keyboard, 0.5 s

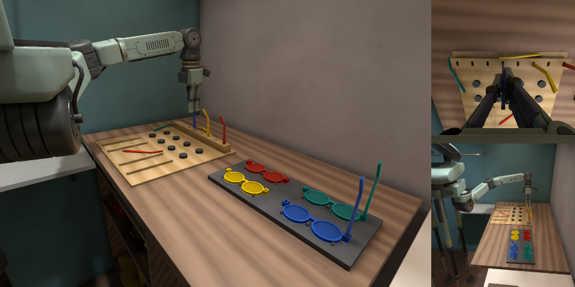R -85 202 875, 3 100 3, 63 0 -78, 4. Base. Camera 1135, 1 37 93, 100 -3 0

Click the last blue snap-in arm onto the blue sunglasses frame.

> d8 r32 s82 x4
